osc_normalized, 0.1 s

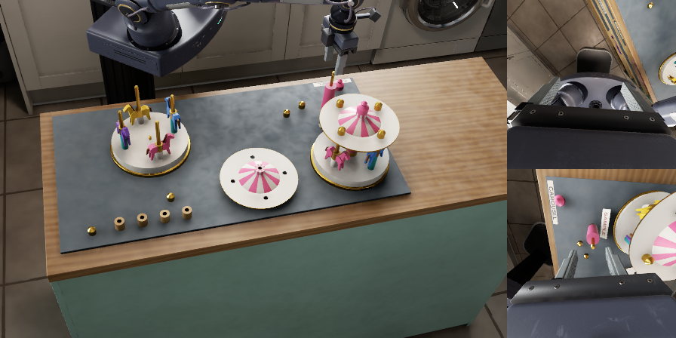R 621 -140 200, -1 0 -100, 74 -68 -1, 50. L 305 56 423, 0 0 -100, 0 -100 0, 110. Base. Camera 919 -1418 1276, -24 60 -76, 90 42 6

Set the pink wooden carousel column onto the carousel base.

[0.006, 0.003, -0.002, 0.001, 0.001, 0.010, 0.10, -0.003, -0.001, 0.001, 0.000, 0.000, 0.000, -1.00, 0.000, 0.000, 0.000]
